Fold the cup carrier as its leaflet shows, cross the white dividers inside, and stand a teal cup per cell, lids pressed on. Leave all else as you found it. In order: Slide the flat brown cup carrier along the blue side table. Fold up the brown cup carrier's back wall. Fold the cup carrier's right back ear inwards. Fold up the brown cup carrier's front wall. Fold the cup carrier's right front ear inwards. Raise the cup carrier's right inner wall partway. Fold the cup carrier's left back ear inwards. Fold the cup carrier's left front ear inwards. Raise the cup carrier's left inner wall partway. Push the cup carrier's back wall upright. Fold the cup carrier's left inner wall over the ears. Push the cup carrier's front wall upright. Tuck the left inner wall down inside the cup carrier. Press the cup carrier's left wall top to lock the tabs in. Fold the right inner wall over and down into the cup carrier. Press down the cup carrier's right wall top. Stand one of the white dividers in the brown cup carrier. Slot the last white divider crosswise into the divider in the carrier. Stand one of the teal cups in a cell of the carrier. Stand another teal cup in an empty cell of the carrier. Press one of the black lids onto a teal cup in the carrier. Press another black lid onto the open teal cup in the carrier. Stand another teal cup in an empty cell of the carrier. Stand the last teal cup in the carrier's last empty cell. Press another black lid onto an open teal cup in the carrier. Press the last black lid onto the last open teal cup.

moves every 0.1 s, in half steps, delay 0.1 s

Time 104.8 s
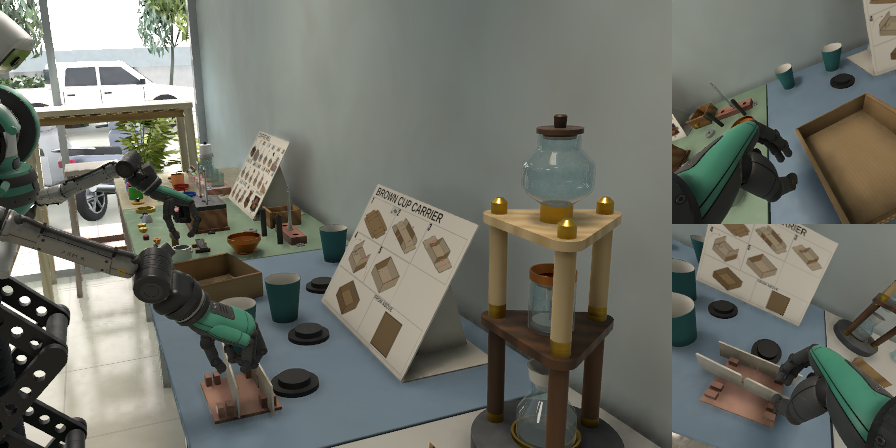C514 R454612490493597525596500528021t515529623i524564625m506566624r490540566l478539559e363527449 L399603662514597478415500448022t515473624i523436624m506436625r490460566l479461559e289580671

Rt500499501 Lt500494499i500501500m500502500r500499499l500500499
Lt499504502i501496501m500496502r500500501l500500501
Lm500497501
hold
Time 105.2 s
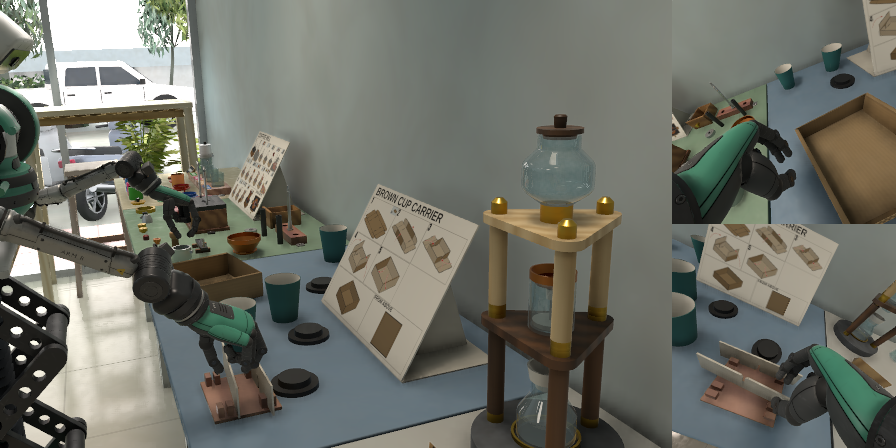C514 R454612490493597525596500528025t515527624i524566625m506567625r490540566l478539559e363527449 L399603662514597478415500447018t515469624i523436625m506436625r490460565l478461559e289580671

hold
Lt500501500
hold
L500498498
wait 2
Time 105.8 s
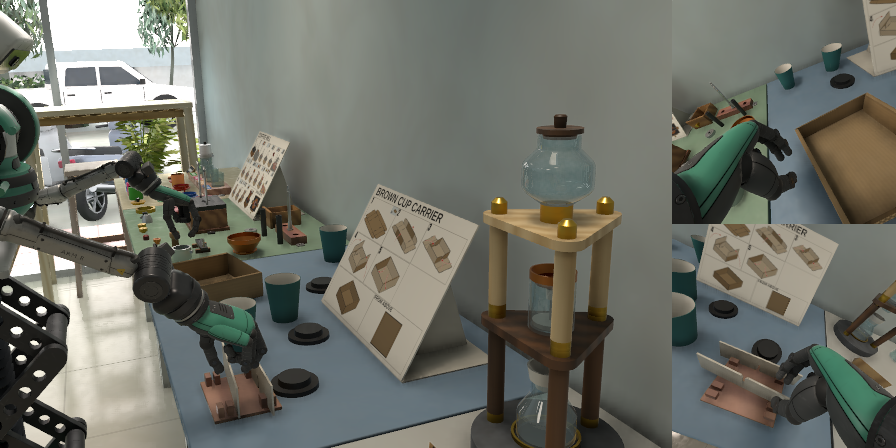C514 R454612490493597525596500528025t515527624i524566625m506567625r490540566l478539559e363527449 L399603662514597478415500447023t515472624i524434625m506434625r490460566l478461559e289580671

hold
R500514502500502500500
R500528502
R500532500
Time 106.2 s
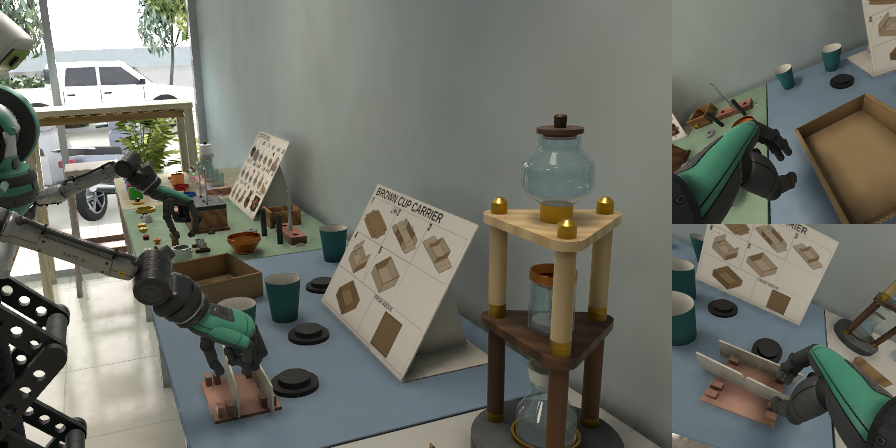C514 R454615490493597525596500527025t515527624i524566625m506567625r490540566l478539559e365527449 L399603662514597478415500447023t515472624i524434625m506434625r490460566l478461559e289580671

R500528500
R500526500
R500524498
R500514500
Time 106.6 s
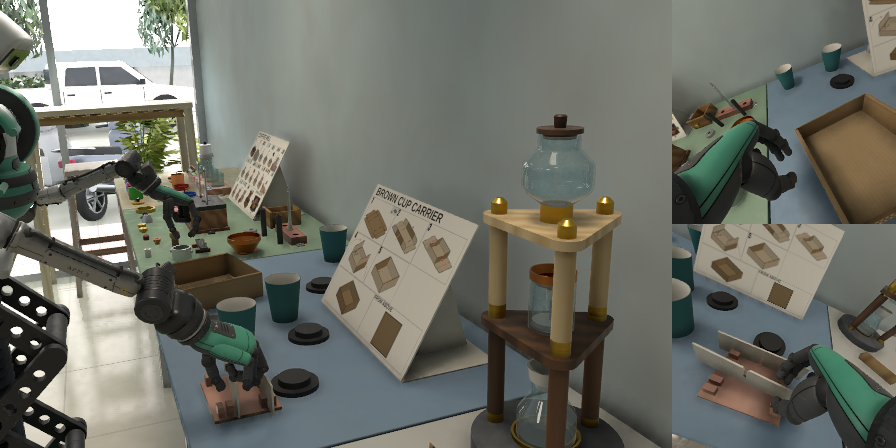C514 R454621490493597525596500527025t515527624i524566625m506567625r490540566l478539559e367529450 L399603662514597478415500447023t515472624i524434625m506434625r490460566l478461559e289580671

hold
hold
hold
Rt500505500i500496500m500495500
R500500500
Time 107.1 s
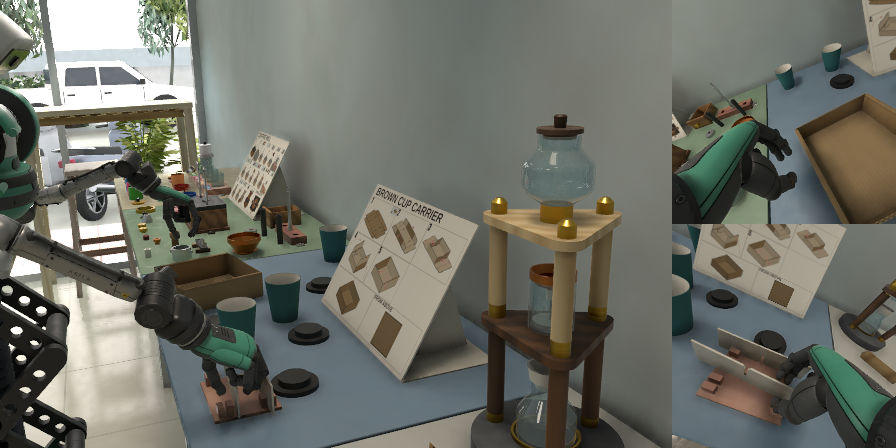C514 R454621490493597525596500527023t515528624i524566625m506566625r490540566l478539559e368529450 L399603662514597478415500447023t515472624i524434625m506434625r490460566l478461559e289580671

Rt500505500i500496500m500495500
Rt500505500i500496500m500495500
Rt500504500i500496500m500495500
Rt500504500i500496500m500495500
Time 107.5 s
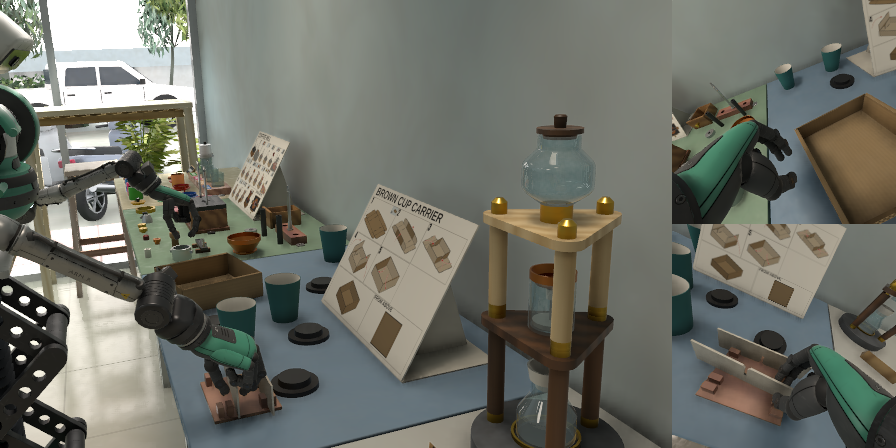C514 R454621490493597525596500527011t515534624i524560625m506559625r490540566l478539559e368529450 L399603662514597478415500447023t515472624i524434625m506434625r490460566l478461559e289580671

Rt500505500i500495500m500495500
Rt500505500i500496500m500495500
Rt500505500i500495500m500495500
Rt500505500i500495500m500498500
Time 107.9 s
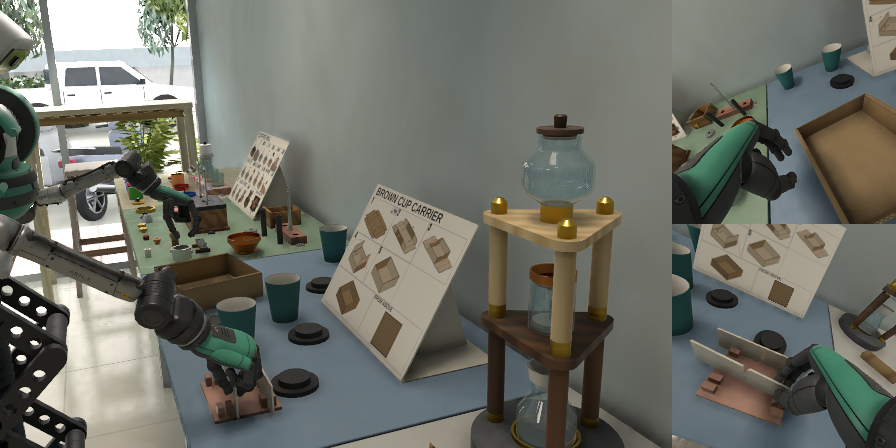C514 R454621490493597525596500527001t515539625i524555625m506554626r490540566l478539559e368529450 L399603662514597478415500447023t515472624i524434625m506434625r490460566l478461559e289580671

Rt500500499i499495500m500500499
Rt500506498i499499499m500497498r500500499
Rt501511496i498498498m500495497r500500497l501500498
hold
